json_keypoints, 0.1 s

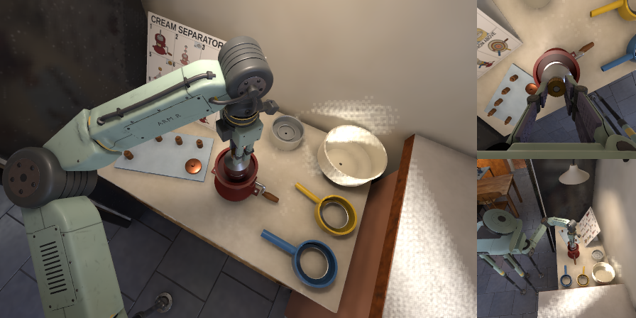R 688 107 220, 0 0 -100, -42 -91 0, 29. Base. Camera 473 -26 690, 38 23 -90, 58 -81 4
{"arm": {"points": [688.5, 106.9, 340.3, 698.7, 129.2, 220.3, 678.1, 84.9, 220.3]}, "base": [0.0, 0.0, 0.000]}

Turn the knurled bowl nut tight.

{"arm": {"points": [688.5, 107.1, 340.6, 700.8, 134.0, 220.6, 675.9, 80.4, 220.6]}, "base": [0.1, 0.0, 0.000]}
